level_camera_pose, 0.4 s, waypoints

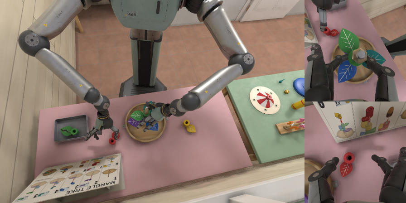R -200 923 179, 0 83 -55, -100 -1 -2, 83, tips 0 -52 145, 23 102 129, 0 50 146, -23 103 129. L 25 828 293, -55 82 16, 30 2 95, 32, tips 0 28 144, 23 -88 141, 0 -22 146, -23 -87 141. Base. Camera 1790, 6 91 40, 100 -7 0
R450731295500583445400499498083t500500500i500500500m500500500r500500500 L506707323445582516530502595032t500500500i500500500m500500500r500500500 B500500500

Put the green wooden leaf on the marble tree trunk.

R456737294501583444400498496084 L506707323445582516530502595018t500472488i500498499m500542477r500497499
